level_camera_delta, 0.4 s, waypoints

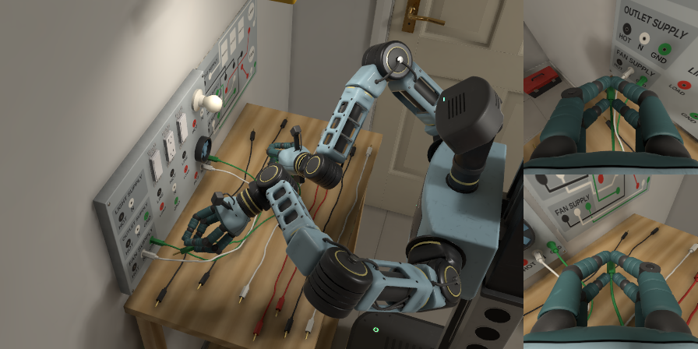R 42 1042 1102, -47 46 76, 88 13 46, 0, tips 19 -6 131, 19 6 131, -19 10 132, -19 -8 132. L -142 993 773, -81 51 -29, -38 -8 92, 0, tips 19 5 131, 19 -6 132, -19 -9 131, -19 10 131. Base. Camera 1169, 0 71 70, 100 0 0

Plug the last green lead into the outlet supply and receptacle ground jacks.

R388487379499442507500t500504498i500493497m500490496r500509496 L477461517506557509500t500494497i500510496m500506498r500495498 B500500500
